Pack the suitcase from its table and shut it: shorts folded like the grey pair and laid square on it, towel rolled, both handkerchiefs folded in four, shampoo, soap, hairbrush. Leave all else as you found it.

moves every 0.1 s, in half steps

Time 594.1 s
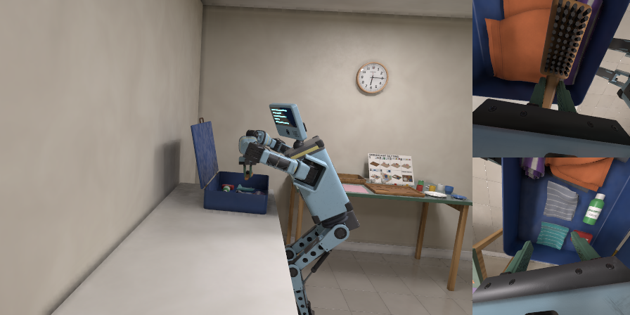C509 R534609865500600500407500464076e587578914 L527617782505600499599495485023e530565703

B498463500
B498464500
B497464500
B498465500
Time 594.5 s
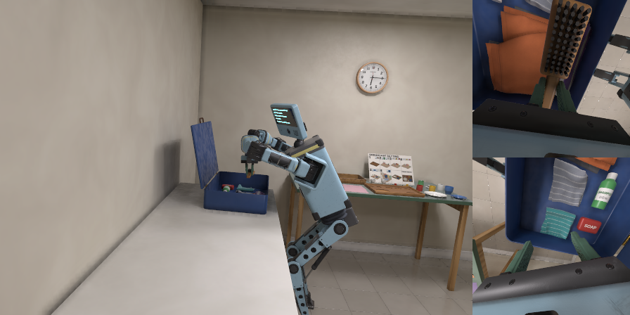C509 R538609881500600500407500464076e591578929 L531617798505600499599495485023e534565719

B498466500
B498467500
B498468500
B498469500
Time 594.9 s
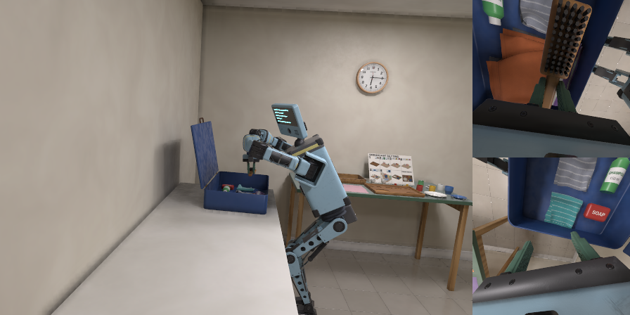C509 R541609895500600500407500464076e594578944 L534617812505600499599495485023e537565733

B498470499
B498470499
B498471500
B499472500
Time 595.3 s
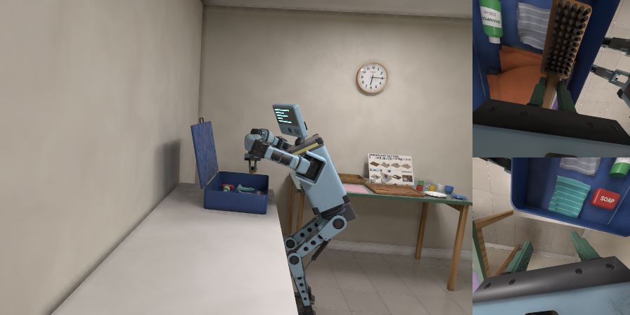C509 R544609908500600500407500464076e597578957 L537617825505600499599495485023e540565746

B499473500
B498474500
B498475500
B499476500
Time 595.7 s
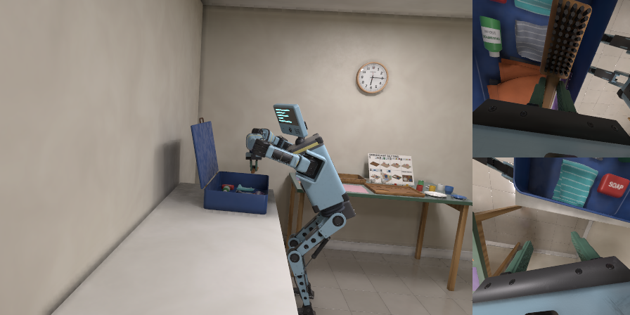C509 R547609919500600500407500464076e600578968 L540617836505600499599495485023e542565757

B499477500
B499479500
B499480500
B498481500
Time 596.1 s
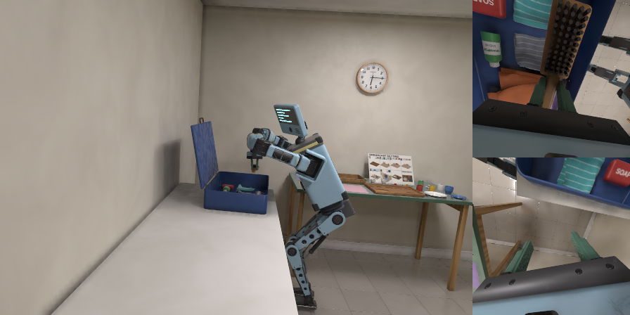C509 R549609928500600500407500464076e602578977 L541617845505600499599495485023e544565767

B498482500
B499483499
B500484499
B499486500
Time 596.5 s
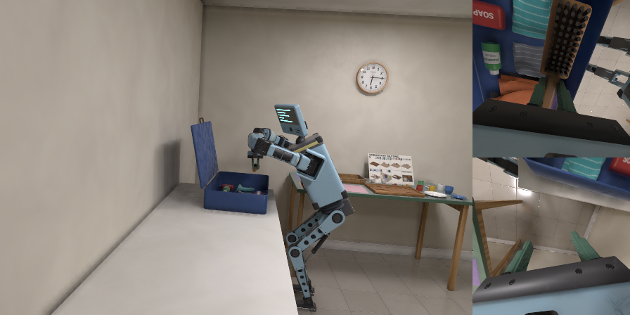C509 R550609935500600500407500464076e604578985 L543617852505600499599495484023e546565774

B499487500
B499488500
B499490500
B500491500
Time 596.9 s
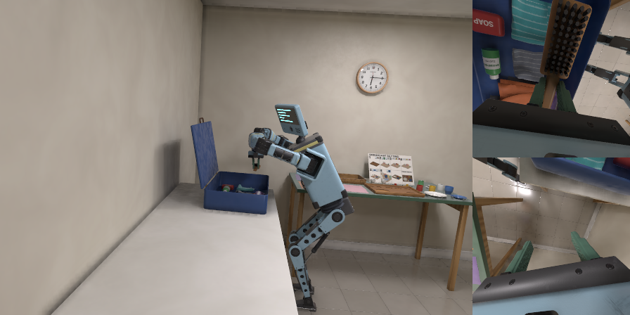C509 R552609939500600500407500464076e605578990 L544617857505600499599495484023e547565779

B500492500
B500493500
B499495500
B499496500
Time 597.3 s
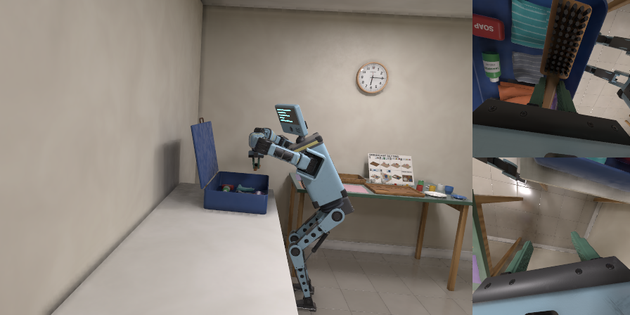C509 R552610943500600500407500464076e606578993 L545617860505600499599495484023e548565782

hold
hold
hold
hold
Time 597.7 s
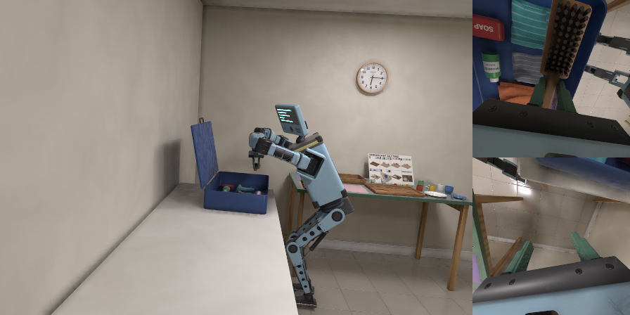C509 R552609943500600500407500464076e606578993 L545617860505600499599495484023e548565783

hold
L504514501499500497500
L509532501500498493500
L514552500499496487500
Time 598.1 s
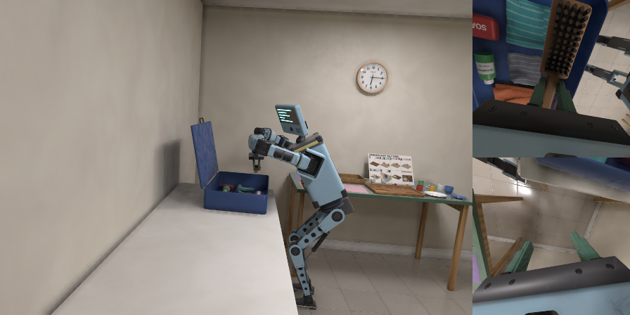C509 R552609943500600500407500464076e606578993 L546622860509600499599491486023e547567783

L518566502498496484500
L518572502498496484500e489540505
L516570501498496484500e491540503
L513570502499498490500e492542504
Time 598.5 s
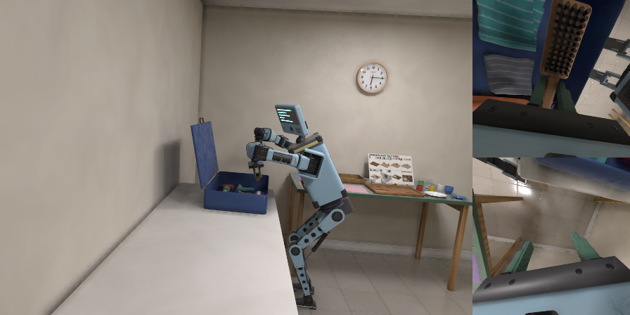C509 R552610943500600500407500464076e606578993 L550637860520598498597479489023e545576784

L512572501499498494500e493542507
L509572501e495538504
L506570502501500498500e496536502
L504556501e498528503
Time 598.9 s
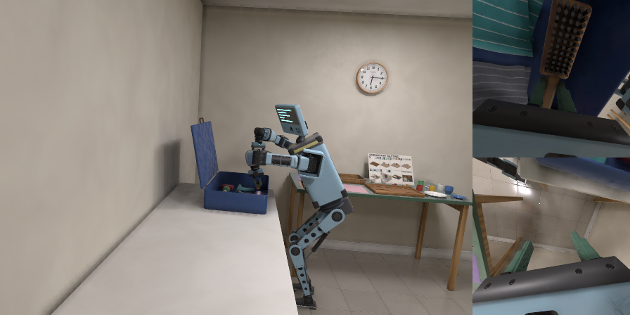C509 R552610943500600500407500464076e606578993 L552653860523597497597477489023e544585785

L504542501
L502520501
hold
hold
hold
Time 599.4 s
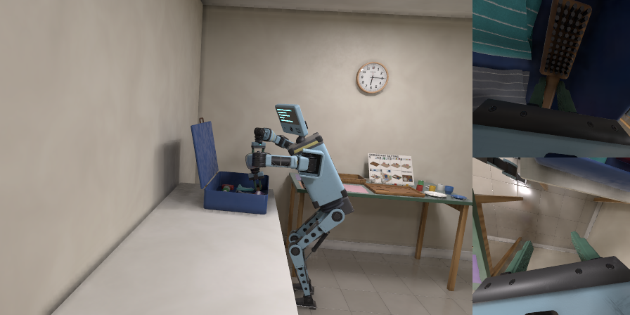C509 R552609943500600500407500464076e606578993 L552657861522597498597477489023e544588786

hold
L498502499
L500508500
L500514500
L500516500
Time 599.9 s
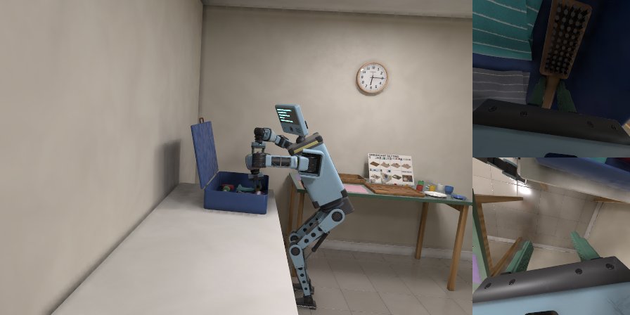C509 R552609943500600500407500464076e606578993 L552659860522597498597477489023e544589786

L500518500
L503518499
L503514499
L500508500
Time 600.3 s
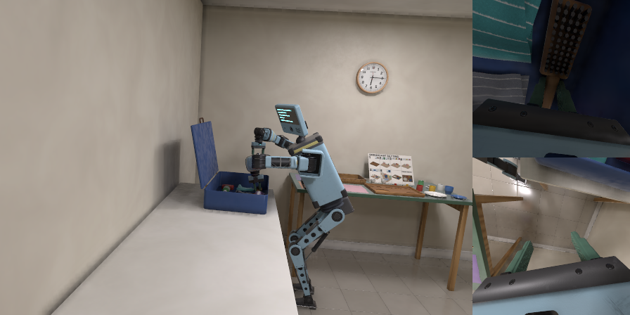C509 R552609943500600500407500464076e606578993 L553663860522597498597477489023e544592786

hold
L500502500
hold
hold
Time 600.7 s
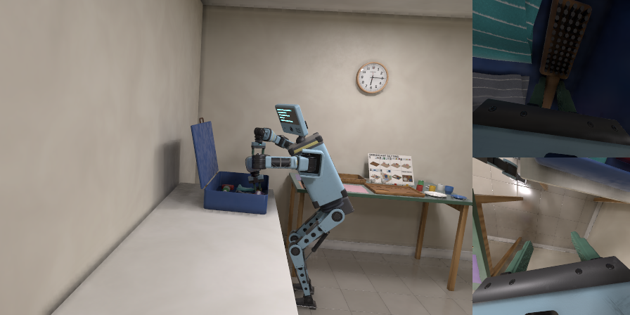C509 R552609943500600500407500464076e606578993 L553663860522597498597478489023e544592786

L500500500497500501519
hold
L500500500500500500500
hold
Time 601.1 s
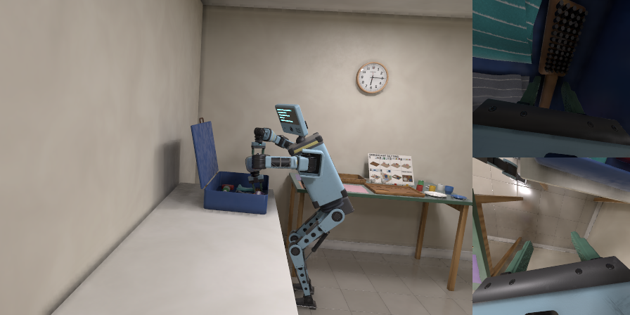C509 R552609943500600500407500464076e606578993 L553663860522597498597478489042e544592786

hold
hold
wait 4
L494478501
L490454501
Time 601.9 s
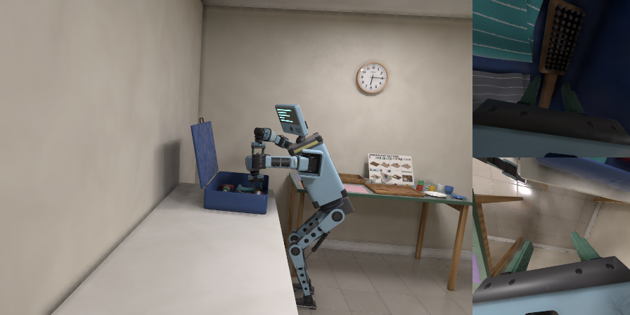C509 R552609943500600500407500464076e606578993 L552660861522597498597478489042e544591786

L486430500501502506500e502454497
L481414497502508508500e504442493
L477402487503512514500e509436482
L477402480504516519500
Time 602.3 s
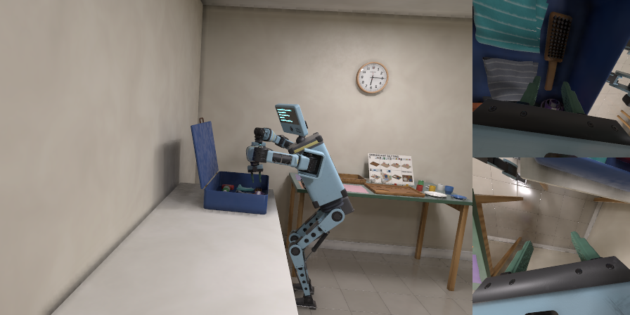C509 R552609943500600500407500464076e606578993 L547640859514599498597486482042e545580783

L476404474504518522500
L475412469503518521500
L475420469501520520500
L478428468499524519500e521458473
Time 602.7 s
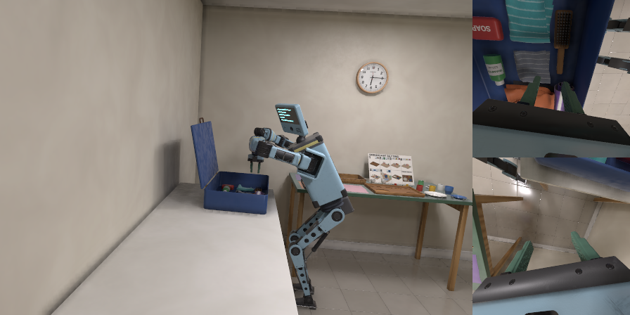C509 R552609943500600500407500464076e606578993 L542622852497600500595502468042e549569776

L479434467497526519500
L478436464495528518500
L477440463495528518500
L478444461495528518500
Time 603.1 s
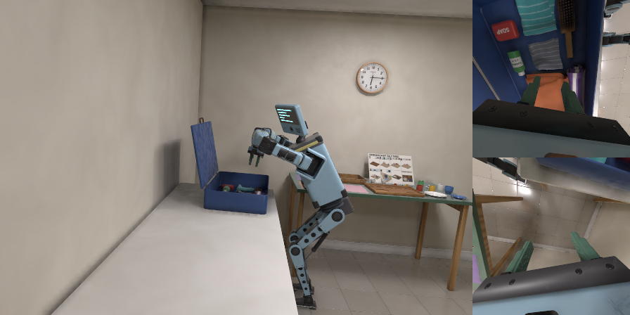C509 R552609943500600500407500464076e606578993 L537608844483599499584514448042e553562769

L478446461496528517500
L478448461495530518500e524482463
L478450464495528518500e525482466
L479450467495528518500
